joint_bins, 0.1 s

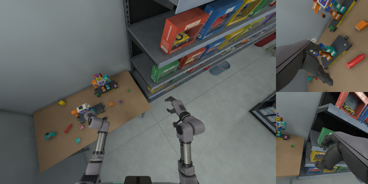R joints -21 4 136 20 -58 0, 404 -214 331, 31 29 -90, 94 7 34, 50, tips 15 15 124, 23 79 125, 5 79 125, -11 40 66, -27 37 60. L joints -16 3 96 -40 -62 38, 339 400 152, -20 36 -91, -85 -52 -2, 96, tips 15 11 123, 26 -104 125, 5 -104 125, -11 -40 66, -27 -37 60. Torso joints 670. Base. Head 0 66. Camera 219 0 980, 41 0 -91, 0 -100 0

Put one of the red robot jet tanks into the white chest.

128 128 128 128 128 128 132 128 128 128 128 128 128 128 128 128 128 128 128 128 128 128 128 127 122 128 133 131 255 128 126 129 127 131 128 128 132 128 128 128 128 128 128 128 128 128 128 128 128 128
